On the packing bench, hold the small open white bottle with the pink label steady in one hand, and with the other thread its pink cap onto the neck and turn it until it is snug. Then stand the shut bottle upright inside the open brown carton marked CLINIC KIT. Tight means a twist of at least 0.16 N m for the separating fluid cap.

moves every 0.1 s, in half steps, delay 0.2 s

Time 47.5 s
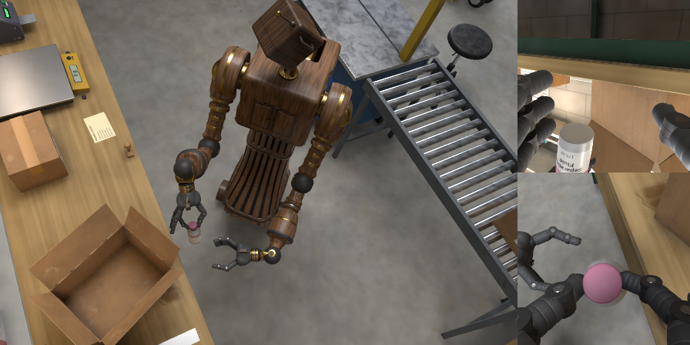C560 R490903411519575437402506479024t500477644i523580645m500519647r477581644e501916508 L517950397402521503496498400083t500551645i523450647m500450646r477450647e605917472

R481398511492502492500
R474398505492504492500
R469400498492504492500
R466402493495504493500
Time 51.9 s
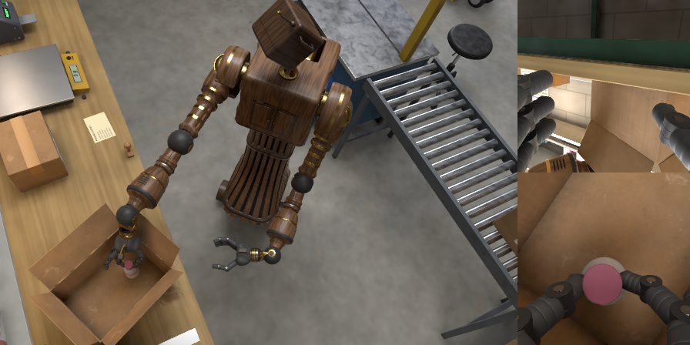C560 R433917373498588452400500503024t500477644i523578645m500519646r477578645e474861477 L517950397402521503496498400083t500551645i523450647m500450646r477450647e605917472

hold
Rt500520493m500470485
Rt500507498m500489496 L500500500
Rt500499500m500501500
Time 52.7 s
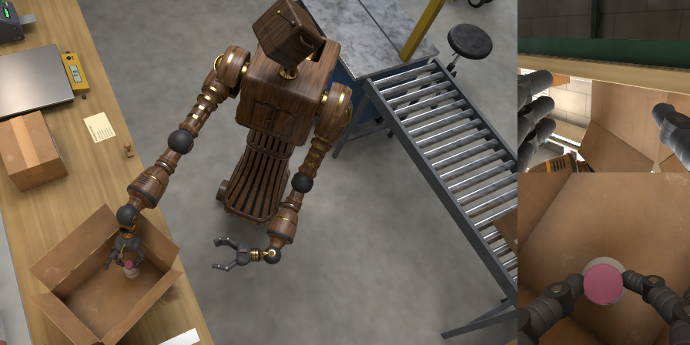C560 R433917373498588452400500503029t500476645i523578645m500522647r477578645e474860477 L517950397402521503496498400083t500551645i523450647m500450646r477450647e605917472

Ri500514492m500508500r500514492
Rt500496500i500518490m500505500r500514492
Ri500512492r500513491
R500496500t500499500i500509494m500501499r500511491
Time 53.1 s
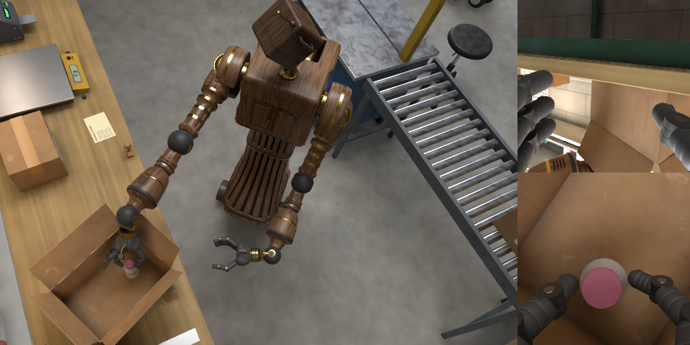C560 R433918373499588452400500503043t500468645i523588639m500529647r477588640e474861477 L517950397402521503496498400083t500551645i523450647m500450646r477450647e605917472

R502476499i500507494r500509493
R505452496m500501500
R510428489i500504497r500503498
R515408485
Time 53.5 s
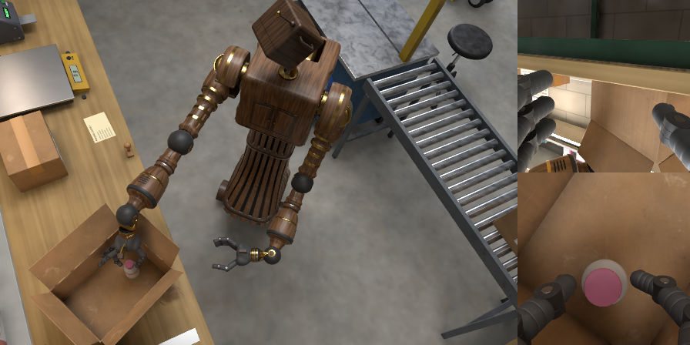C560 R434915373498588452400500503045t500467645i523600631m500530646r477601630e474861477 L517950397402521503496498400083t500551645i523450647m500450646r477450647e605917472

R511400491
R501400502
R491402510
R487406514
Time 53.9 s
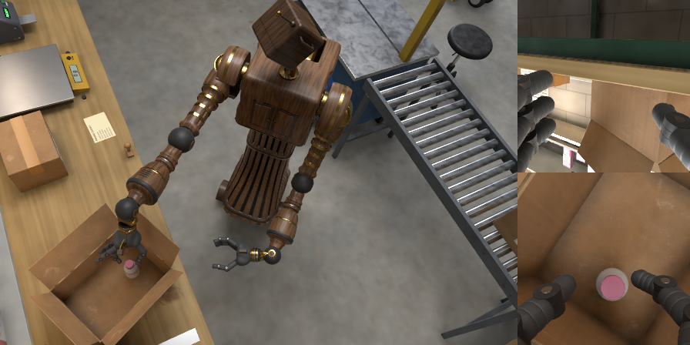C560 R436895370498588452400500503046t500467645i523603629m500531647r477603629e475853475 L517950397402521503496498400083t500551645i523450647m500450646r477450647e605917472

R490418513
R495440509
R497468503
hold
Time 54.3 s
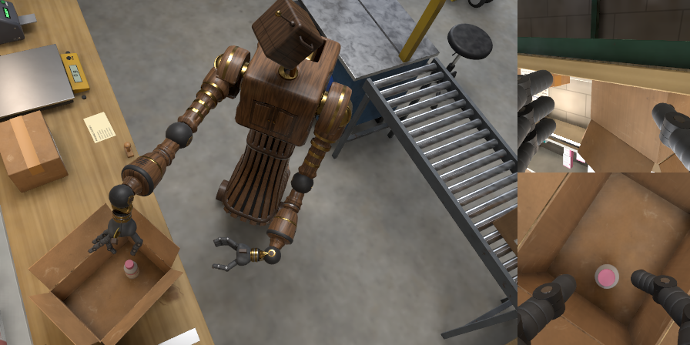C560 R434877373498588452400500503046t500467645i523603629m500531647r477602629e473845475 L517950397402521503496498400083t500551645i523450647m500450646r477450647e605917472

R500500500
hold
hold
hold
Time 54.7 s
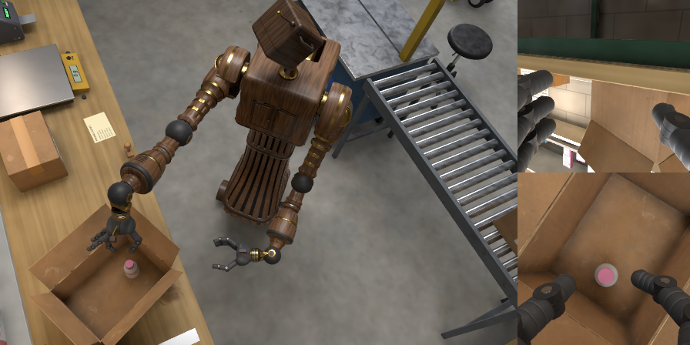C560 R433874373498588452400500503046t500467645i523603629m500531647r477602629e473842475 L517950397402521503496498400083t500551645i523450647m500450646r477450647e605917472

hold
hold
hold
hold
hold
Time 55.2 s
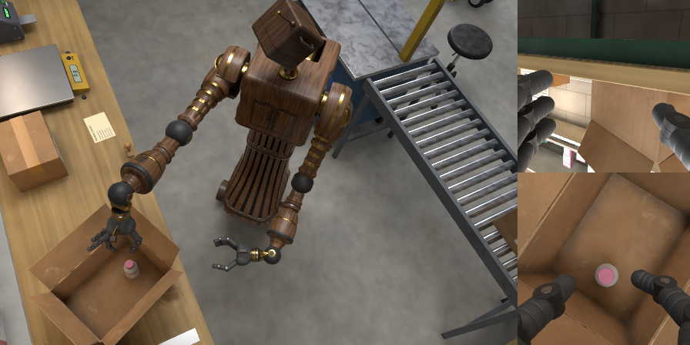C560 R433873373498588452400500503046t500467645i523603629m500531647r477602629e473842475 L517950397402521503496498400083t500551645i523450647m500450646r477450647e605917472

hold
hold
hold
hold
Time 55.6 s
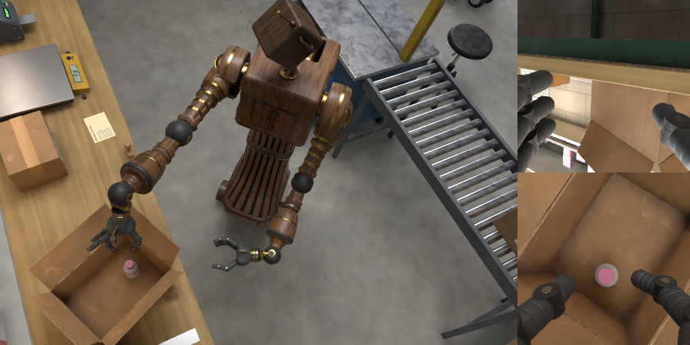C560 R433874373498588452400500503046t500467645i523603629m500531647r477602629e473842475 L517950397402521503496498400083t500551645i523450647m500450646r477450647e605917472

done
